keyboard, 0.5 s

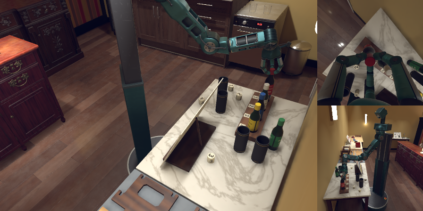R 555 719 1108, 26 97 -3, -34 6 -94, 20, tips 0 -18 152, 15 9 152, -16 9 152. Base. Camera 946, -4 64 77, 100 7 0

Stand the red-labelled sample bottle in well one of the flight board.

> f10 i1 j1 x15 middle -1 0 0
